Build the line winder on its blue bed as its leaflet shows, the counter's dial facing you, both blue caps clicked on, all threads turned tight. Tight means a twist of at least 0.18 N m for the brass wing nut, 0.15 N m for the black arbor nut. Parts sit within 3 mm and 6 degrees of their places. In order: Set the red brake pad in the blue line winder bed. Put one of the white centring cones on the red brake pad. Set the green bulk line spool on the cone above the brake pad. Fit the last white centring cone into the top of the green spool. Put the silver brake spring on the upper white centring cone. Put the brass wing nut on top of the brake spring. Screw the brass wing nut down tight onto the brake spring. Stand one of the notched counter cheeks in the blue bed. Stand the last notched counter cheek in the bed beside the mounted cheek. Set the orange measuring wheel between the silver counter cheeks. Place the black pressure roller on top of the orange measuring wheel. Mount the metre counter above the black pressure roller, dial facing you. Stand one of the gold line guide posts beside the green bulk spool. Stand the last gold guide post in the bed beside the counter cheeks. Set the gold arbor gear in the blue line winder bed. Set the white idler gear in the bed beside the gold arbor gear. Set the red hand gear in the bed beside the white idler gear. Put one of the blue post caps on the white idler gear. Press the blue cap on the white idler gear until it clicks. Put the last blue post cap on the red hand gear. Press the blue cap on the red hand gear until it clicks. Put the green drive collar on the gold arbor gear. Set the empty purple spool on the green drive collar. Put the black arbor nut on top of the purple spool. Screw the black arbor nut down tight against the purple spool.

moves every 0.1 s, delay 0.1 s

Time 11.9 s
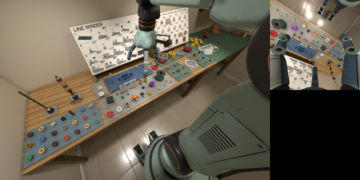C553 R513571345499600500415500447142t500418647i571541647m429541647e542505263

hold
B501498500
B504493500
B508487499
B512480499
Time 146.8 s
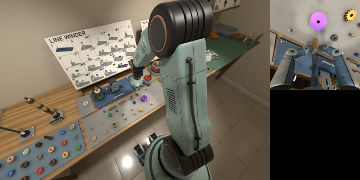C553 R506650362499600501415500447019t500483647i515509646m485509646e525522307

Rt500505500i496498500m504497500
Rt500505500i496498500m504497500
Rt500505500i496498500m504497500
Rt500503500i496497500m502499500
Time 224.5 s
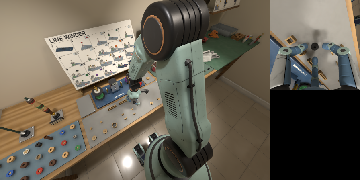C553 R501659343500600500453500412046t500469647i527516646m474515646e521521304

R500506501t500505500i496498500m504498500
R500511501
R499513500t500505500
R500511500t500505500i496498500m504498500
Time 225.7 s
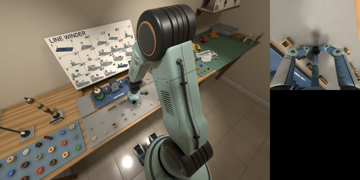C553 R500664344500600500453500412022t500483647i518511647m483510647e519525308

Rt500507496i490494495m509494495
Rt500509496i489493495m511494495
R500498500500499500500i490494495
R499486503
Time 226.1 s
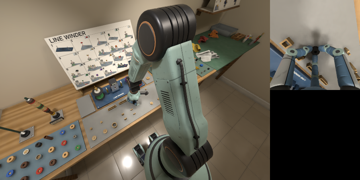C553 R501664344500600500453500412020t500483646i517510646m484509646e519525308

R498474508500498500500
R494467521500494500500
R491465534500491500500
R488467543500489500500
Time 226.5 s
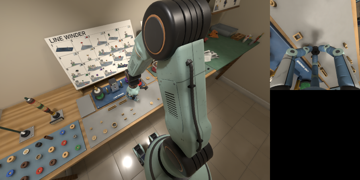C553 R499653350500600500458500409020t500483646i517510646m484509646e522521304

R488472546500488500500
R487477547500487500500
R486479549500487500500
R486484550500487500500
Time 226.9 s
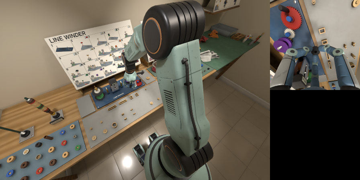C553 R494642367500600500474500404020t500483646i517510646m484509646e522523307

R486488552501487501500
R487495548501488501500
R489502541501489500500
R493510526501493500500
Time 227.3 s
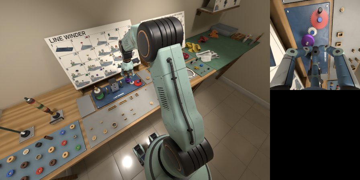C553 R488637390500600499494499400020t500484646i517510646m484509646e519533318

R497515512501497500500
R499511503
hold
hold
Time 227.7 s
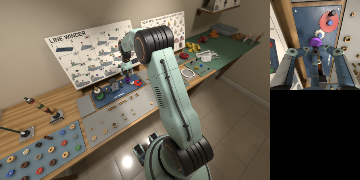C553 R487641396500600500499500400020t500484646i517510646m484509646e517540324

hold
hold
R500501501
R500502501
R500504500m511496495
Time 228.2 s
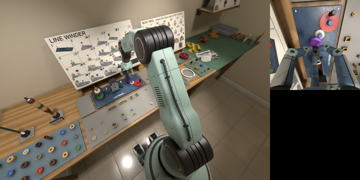C553 R487641396500600500499500400020t500484646i517510646m484509646e517540324

R500506500
R500506500
R500506500
R500506500
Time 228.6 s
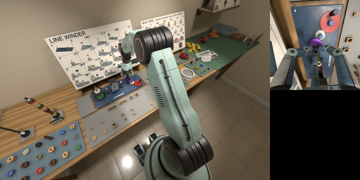C553 R487644396500600500499500400020t500484646i517510646m484510646e517541324

R500505500
R500500500
hold
hold
hold
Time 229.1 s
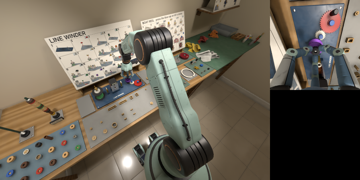C553 R487645396500600500499500400020t500484646i517510646m484510646e516541325

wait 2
R500500500500504500500
R500500500500524500500
R501500500500545500500
R501500499500556500500t500507497i489495495m509494495
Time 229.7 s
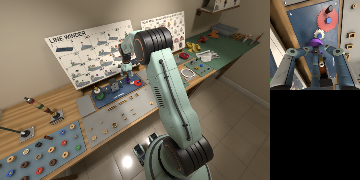C553 R487645396500600500475500403020t500484646i517510646m485511646e516541325

R501500499500557500500
R500501499500557500500
R500501499500558500500
R500500499500558500500
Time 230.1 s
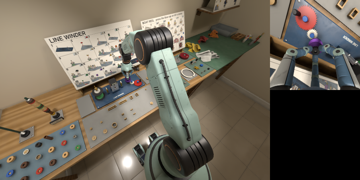C553 R487645396500600500411500455020t500483646i517510646m484510646e517541325

R500500499500558500500
R500501499500557500500
R499500499500558500500
R499500499500557500500
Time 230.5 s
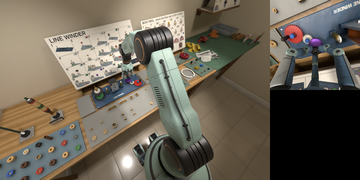C553 R487645395500600500408500538020t500483646i517510646m484510646e517541325

R499501500500557500500
R499500500500557500500
R499500500500557500500
R499501500500557500500
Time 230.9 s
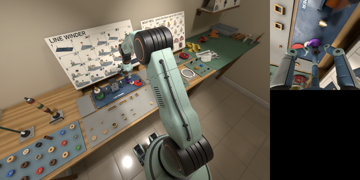C553 R487645395500600500468500595020t500483646i517510646m484510646e516541325

R499500500500558500500
R499500500500558500500
R499501501500558500500
R499500501500557500500
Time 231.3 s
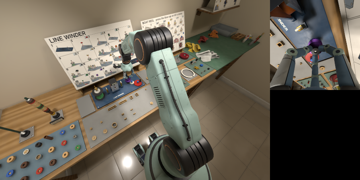C553 R486645395499600500552500586020t500483646i517510646m484510646e516541325

R499500501500557500500
R499501501500558500500
R500500501500558500500
R500500501500558499500
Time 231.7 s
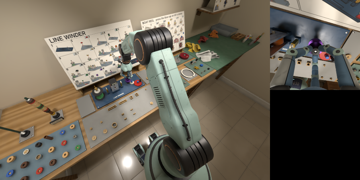C553 R486645395499600500599501517020t500484646i517510646m484510646e516541325

R500501501500557499500
R500500501500558500500
R500500501500553500500
R500501500500534500500
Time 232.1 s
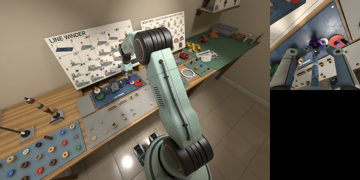C553 R486645396499600500578501437020t500484646i517510646m484510646e516541325

R500500500500512500500
hold
hold
R500500500500499500500t500506498i492496497m507495497
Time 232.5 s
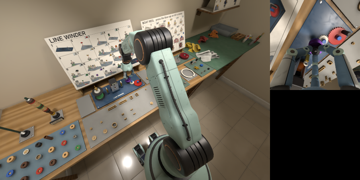C553 R486645396499600500564501423020t500484646i517510646m484510646e516541325

R500500500500495500500t500502499i497499499m502498499
R500500500500475500500t500499500i501500500m499501500
R500501500500455500500t500497500i503501500m498502500
R500501500500444500500t500496500i504501500m498503500
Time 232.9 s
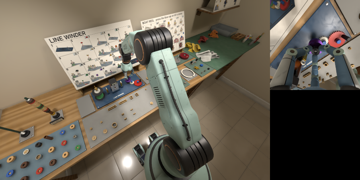C553 R486645396499600500581501442023t500482646i517511646m482510646e516541325

R500500500500442500500
R500500500500441500500i500501500
R500500500500440500500t500498500m500499500
R500500500500441500500t500498500i499500500m499499500
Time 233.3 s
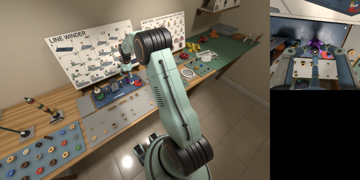C553 R486645396500600500597500524029t500479646i520512646m481512646e516541325

R500500500500441501500t500498500i501500500
R501500500500441501500
R501500500500442500500t500499500
R500500500500441500500
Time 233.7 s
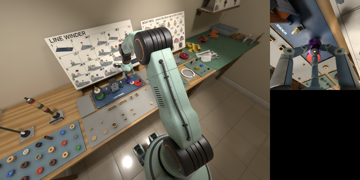C553 R487645396499600500543500590031t500477646i520512646m480511646e516541325

R499500500500441500500
R500500500500440500500
R500500500500441500500
R500501500500441500500
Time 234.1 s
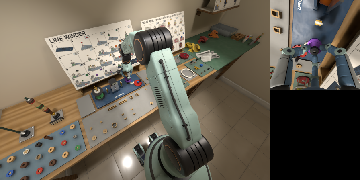C553 R486645396500600500458500591031t500476646i521512646m480511646e516541325

R500501500500441500500
R500500500500440500500
R500500500500441500500
R500500500500441500500
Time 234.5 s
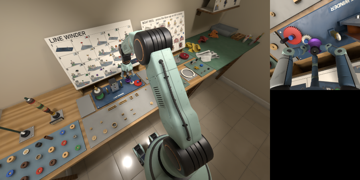C553 R486645396499600500403499525031t500476646i521512646m480511646e516541325

R500500499500441500500
R500500499500442500500
R500500500500441500500
R501500500500441500500
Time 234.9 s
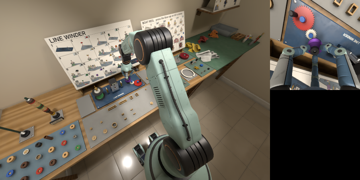C553 R486645395499600500418500442031t500476646i521512646m480511646e516541325

R501500500500441500500
R500500500500441500500
R500500500500445500500
R500500500500466500500
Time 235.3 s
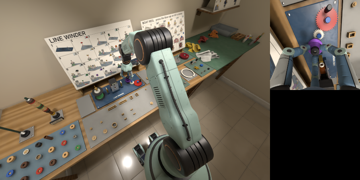C553 R487645395500600500493500400031t500476646i521512646m480511646e516541325

R500500500500488500500
hold
hold
Rt500505500i497498500m503498500
hold
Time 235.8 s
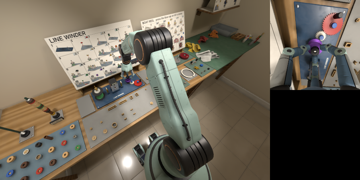C553 R487645395500600500513500401031t500476646i521512646m480511646e516541325

Rt500505500i497498500m504498500
Rt500505500i496498500m504498500
Rt500499500
Rt500501500i499500500m501500500
Rt500505498i496497498m505497498
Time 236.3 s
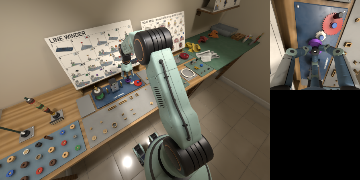C553 R487645395500600500513500401023t500480647i517510647m483509647e516541325

Rt500509497i492495496m509495496
R500501500500504500500t500510495i490494494m511494494
R500500500500525500500t500509496i490494495
R500500500500546500500
R500500500500557500500i490495495
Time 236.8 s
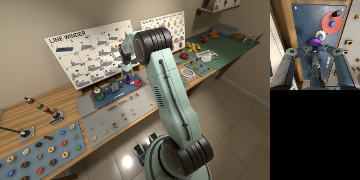C553 R487645395500600500498500400020t500482646i517509646m485509646e516541325

R500500500500559499500
R500500499500559499500
R500500499500559500500
R500500500500558500500
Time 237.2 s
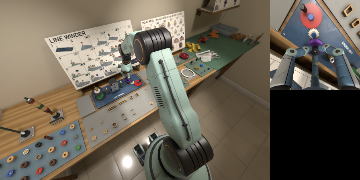C553 R487645395500600500423500437020t500482646i517509646m485509646e516541325

R500500500500558500500
R500500500500559500500i489496495m509493495
R500500500500559500500
R499500500500559500500
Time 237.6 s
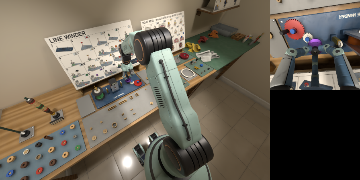C553 R487646395500600500400500508020t500482646i517509646m485509646e516541325

R499500500500560500500
R499500500500559500500
R500500500500558499500
R500500500501559499500
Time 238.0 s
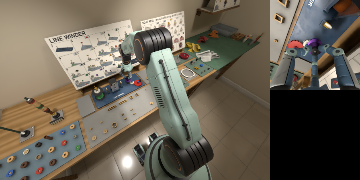C553 R487646395500600500443500582020t500482646i516509646m484509646e516541325

R500500500501559500500
R500500500500558500500
R500500501500559500500
R500500501501559500500
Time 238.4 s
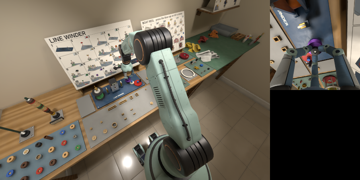C553 R487646395500600500538500593020t500482646i516509646m484509646e516541325

R500500500501559500500
R500500500500559500500
R500500500500558500500
R500500500500559500500
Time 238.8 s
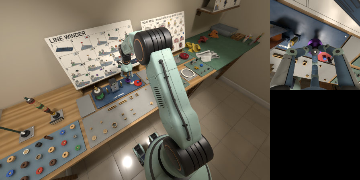C553 R487646395500600500595500530020t500482646i516509646m484509646e516541325

R500500500500560499500
R500500500500559499500
R500500500501555500500
R500500500501535500500
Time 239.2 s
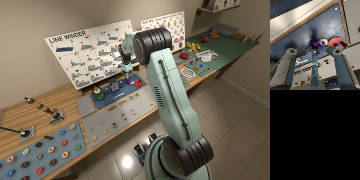C553 R487646395500600500584500446020t500482646i516509646m484509646e516542325

R500500500500512500500i491495496
hold
hold
R500500500500499500500t500504498i495498498m505497498
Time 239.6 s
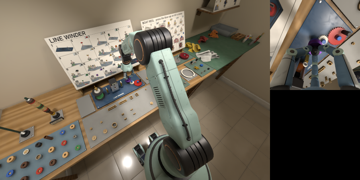C553 R487646395500600500564500423020t500482646i516509646m484509646e516541325

R500500500500495500500t500499500i499500500m501500500
R500500500500475500500t500498500i502501500m498501500
R500500500500454500500t500496500i504502500m497502500
R500500500500445500500
